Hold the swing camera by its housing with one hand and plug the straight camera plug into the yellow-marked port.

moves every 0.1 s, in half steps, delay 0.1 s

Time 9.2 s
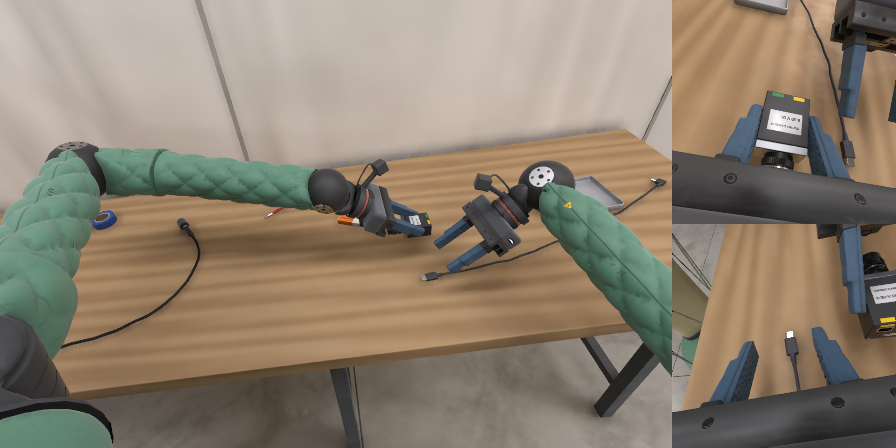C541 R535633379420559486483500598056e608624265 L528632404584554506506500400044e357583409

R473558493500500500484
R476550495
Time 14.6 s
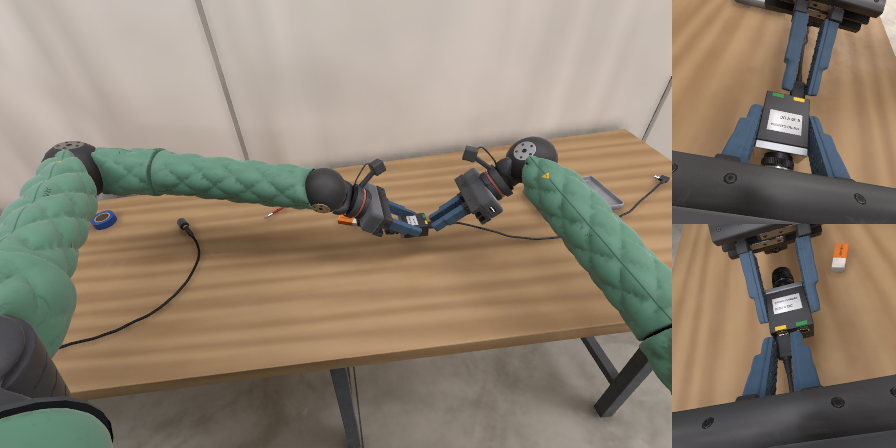C541 R534631401420560496495500600015e600620280 L526632403584555505506500400044e356582409

R485496496
R500496497
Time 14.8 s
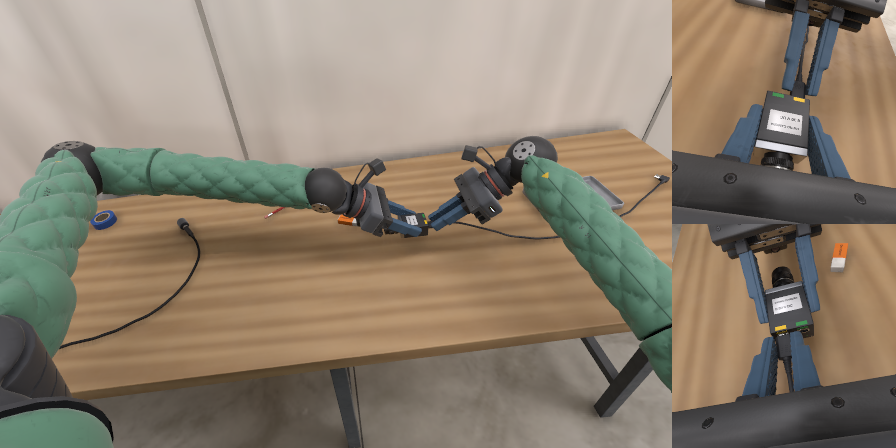C541 R534631401420560496495500600015e600620280 L526632403584555505506500400044e356582409

R516496498
R517498500
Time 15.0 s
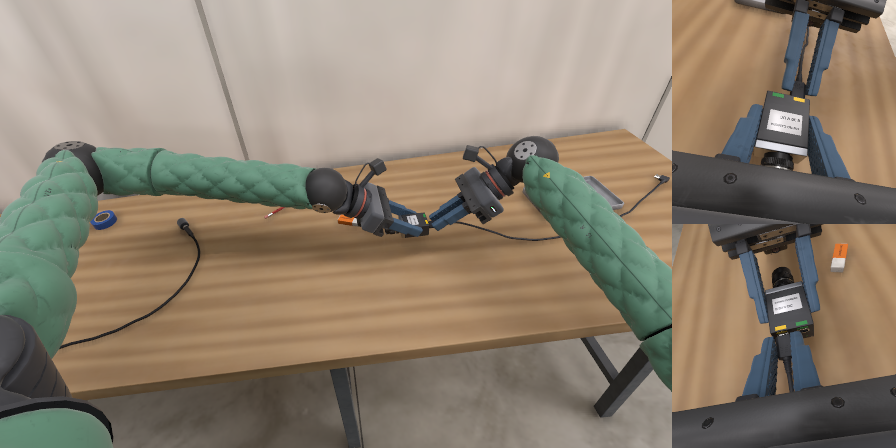C541 R535630401420559496495500600015e600620280 L527632403584554505506500400044e356582409

hold
hold
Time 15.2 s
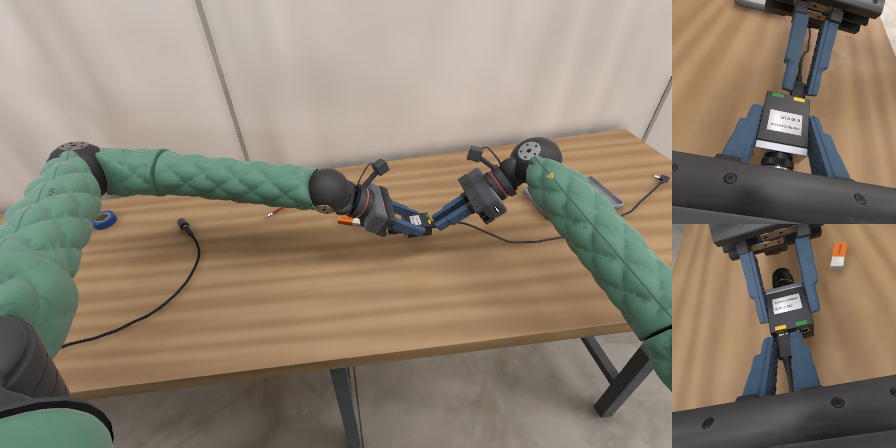C541 R536631402419558496495500600015e600620280 L528632404584554506507500400044e358583409

hold
R505494496500500500525
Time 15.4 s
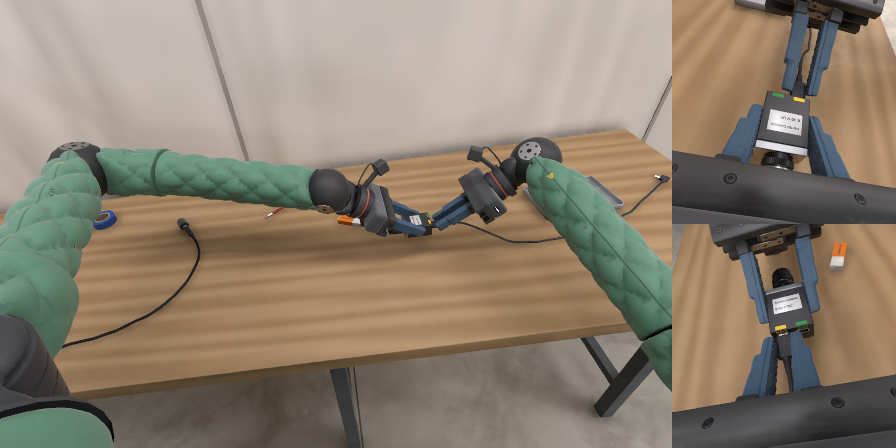C541 R536631402419559496495500600015e600620280 L528632404584554506507500400044e358583409

hold
hold
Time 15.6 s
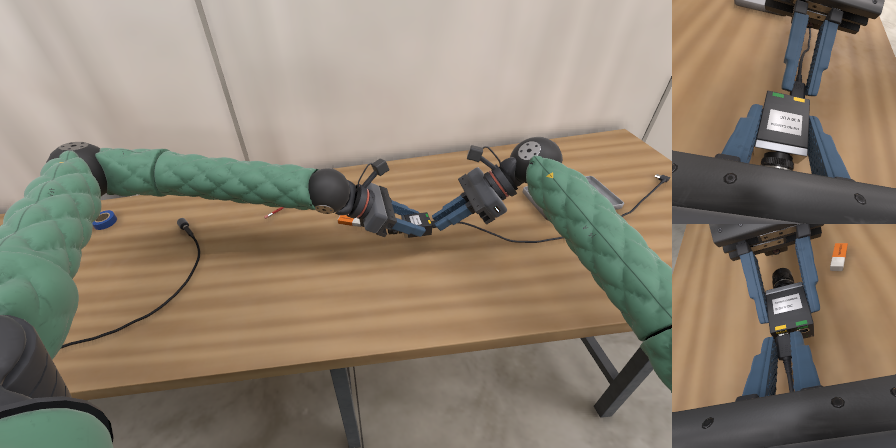C541 R536631402419558496494500600018e600620280 L528632404584554506507500400044e358583409

hold
hold
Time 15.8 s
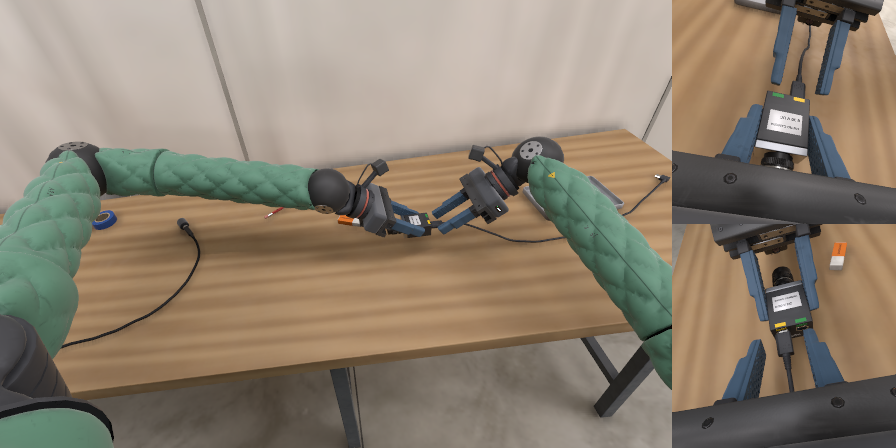C541 R537631402419558496495500600040e600620280 L528632404584554506506500400044e357583409

hold
R506492498
R518480497
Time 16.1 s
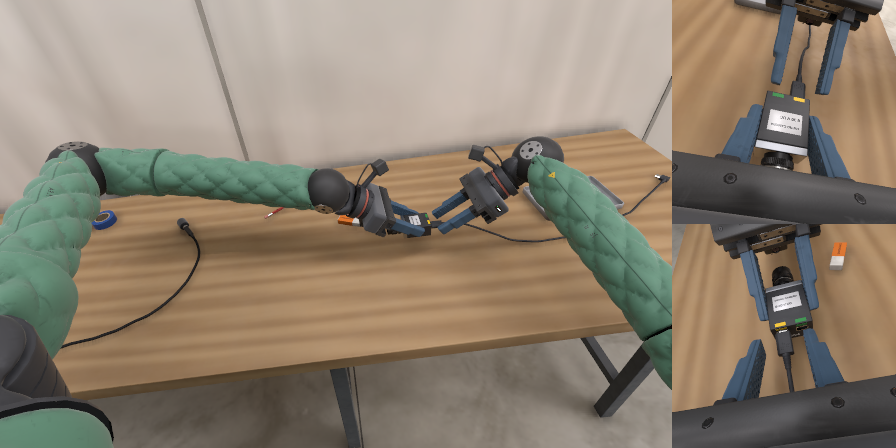C541 R537630402419558496495500600040e600619280 L527632404584554506506500400044e357583409

R538462495
R557446491
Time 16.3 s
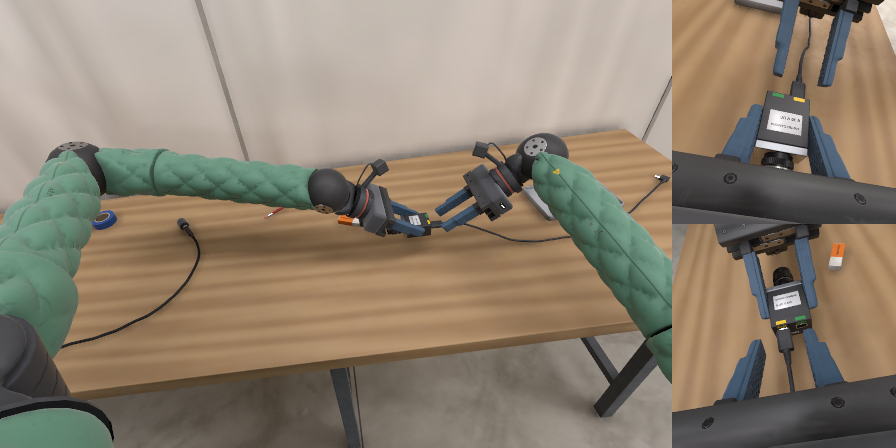C541 R539628402419558496495500600040e601619280 L527632404584554506506500400044e357583409

R573436484500504500500 L513496501500498500500
R576438475500508500500e529464479 L535496507500492500500
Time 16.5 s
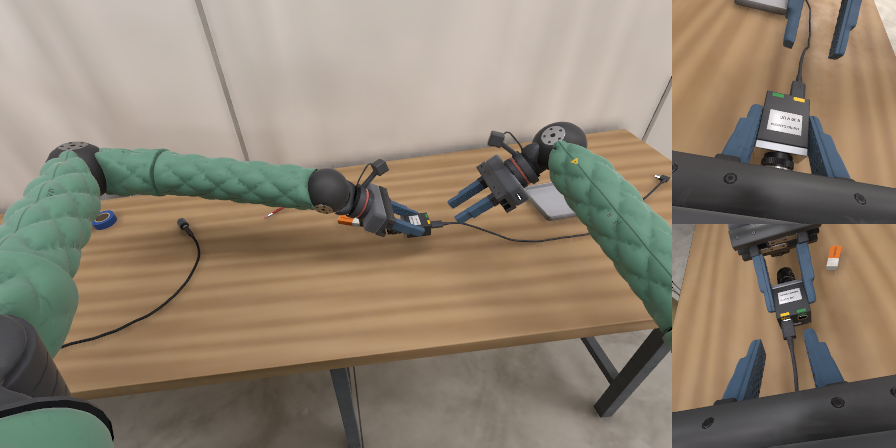C541 R546622401419559496495500600040e603616279 L528632404584554506507500400044e357583409

R578444468500514500500 L561494515500488500500
R581448461500518500500 L580492521500486500500
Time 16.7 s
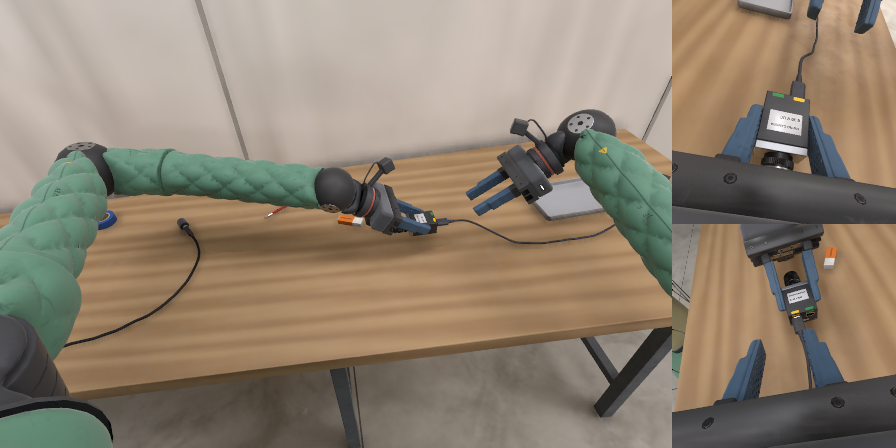C541 R555616398419559499499500600040e606612276 L532632405584554508510500401044e361584410

R576456455500520500500 L589490527500486500500
R574458446502522499500 L593488529502484499500
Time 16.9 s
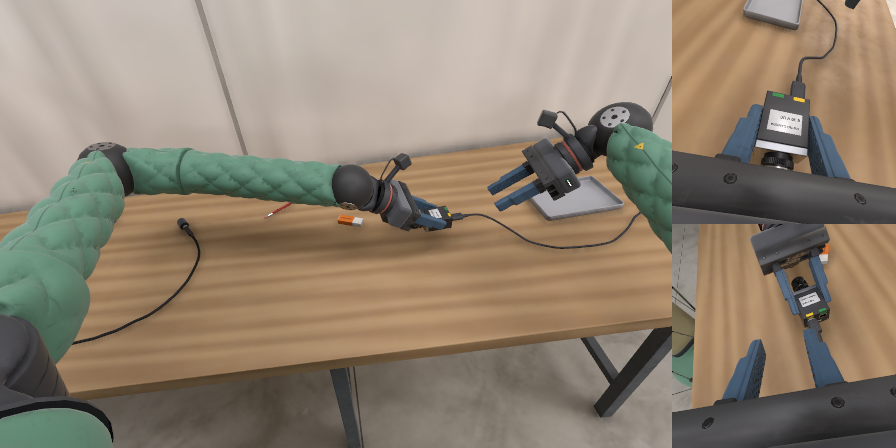C541 R563611394419559505506500600040e611609270 L542632408583555512515500401044e369586413

R570468440500522500500 L590492529502484499500
R568472433500522500500 L589498527502484499500
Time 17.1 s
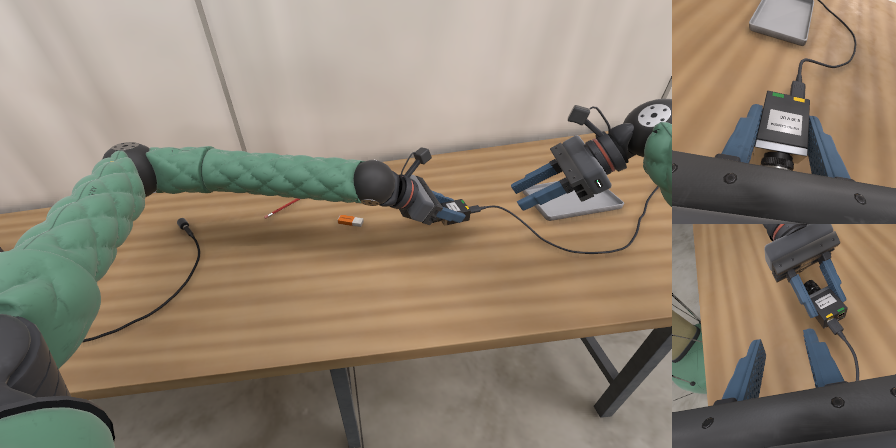C541 R571607388420559512514499599040e616608262 L551631412582554517521500402044e379589415

R557480436500520500500 L586514527502482499500
R543486447500518500500 L580532526502480499500
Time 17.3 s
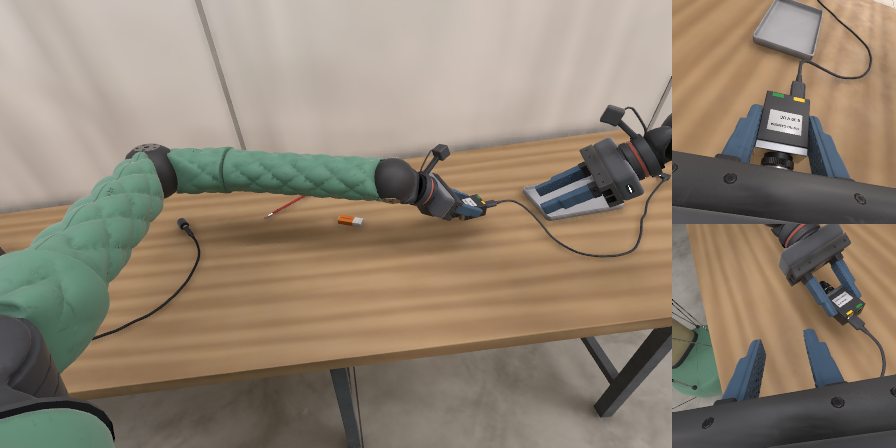C541 R578605381422559518523500597040e620608252 L561632415581554522526500403044e389591416

R523492466501512502500 L557544521500484497500
R508496484 L530546510
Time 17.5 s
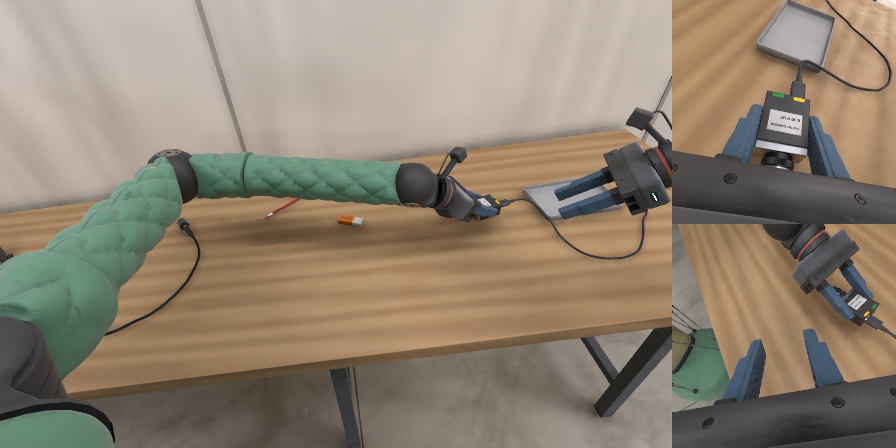C541 R583604376423559524529499596040e624608242 L570638418579554528534500406044e401598416

R499496496500500500500 L510534503500496500500
R498496497 L503520498
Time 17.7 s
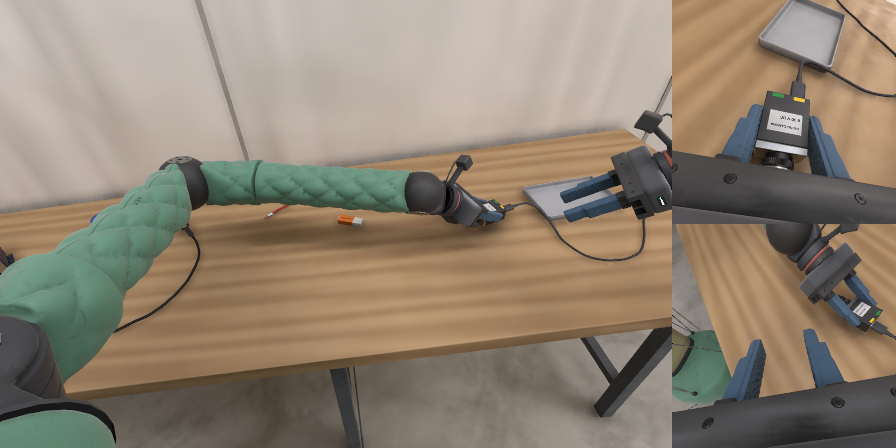C541 R583604375423559524529499596040e624609241 L572641419579554529535500406044e402600416

L500506497
hold
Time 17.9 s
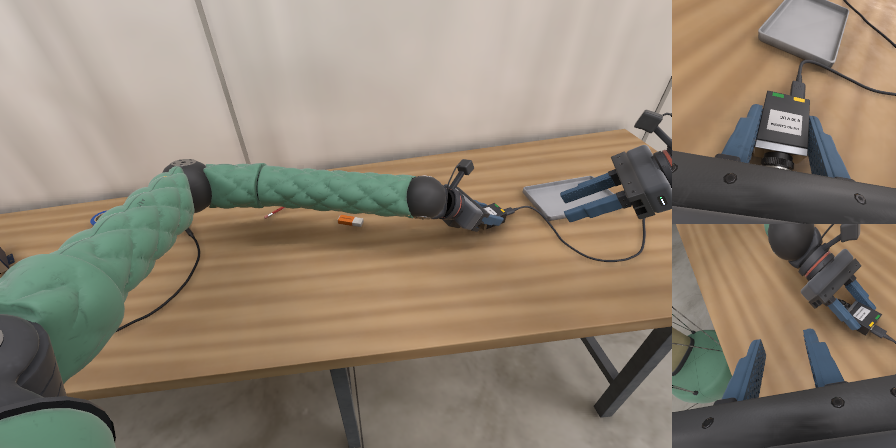C541 R583604375423559524529499596040e624608241 L572643418579554530535500406044e404602416

R499496498
hold
hold
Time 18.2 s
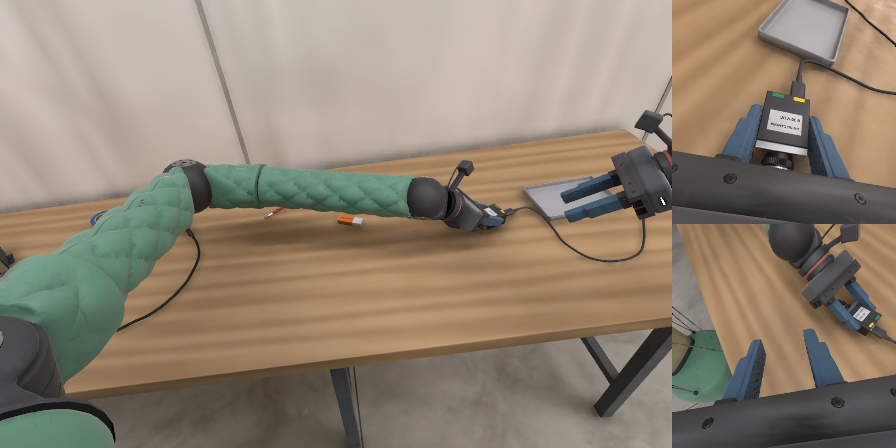C541 R583604375423559524529499596040e624608241 L572643418579554530536500407044e404602416

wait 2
R497498500
hold
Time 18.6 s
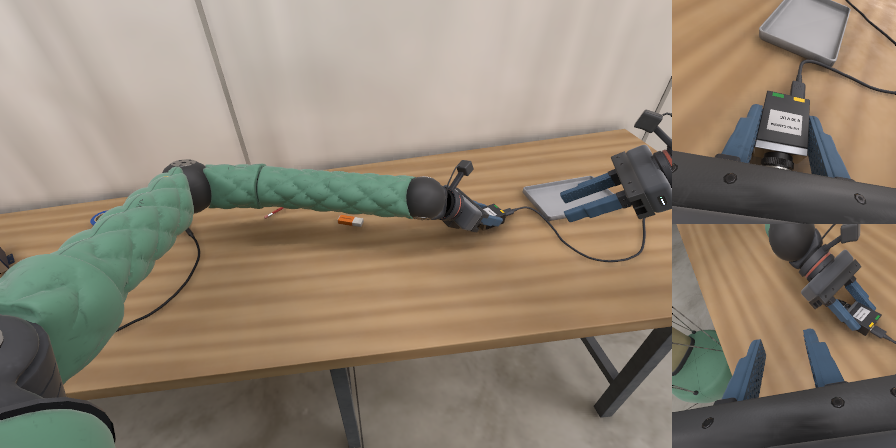C541 R583604375423559524529499596040e624608241 L572643419579554530536500407044e404602416

R497498500
hold
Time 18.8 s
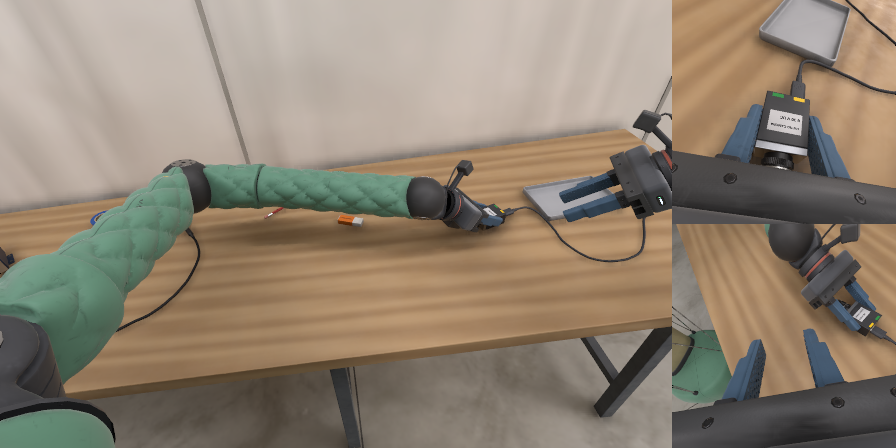C541 R582604376423559524529499596040e624608241 L572643419579554530536500407044e404602416

hold
L499498498
L499500498502500499528
hold
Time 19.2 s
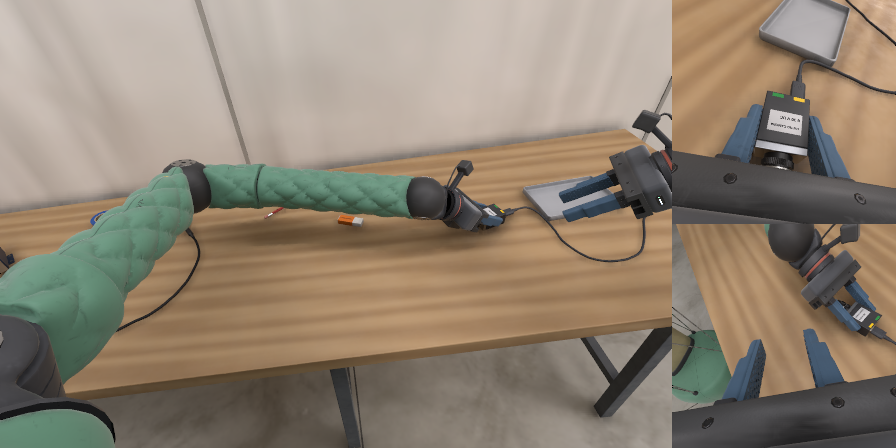C541 R582604376423559524529499596040e624608241 L572644419579554530536500407044e404602416

hold
hold
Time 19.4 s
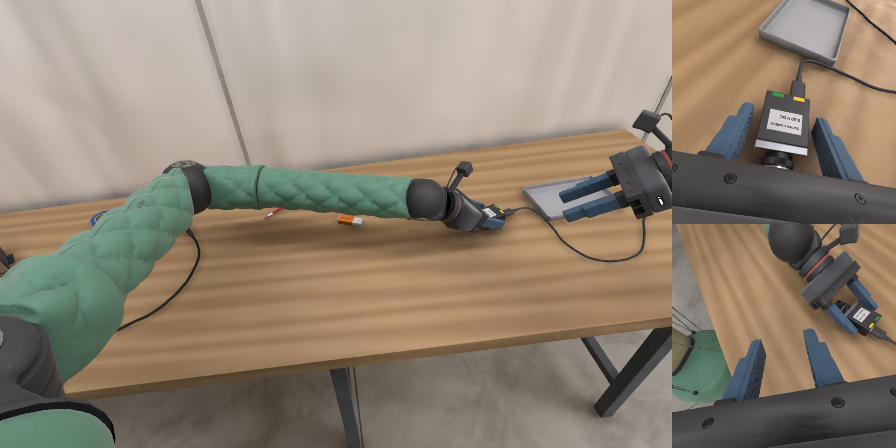C541 R582604376423559524529499596040e624608241 L572644419579554530536500407071e403603415

L499494498
L495476496
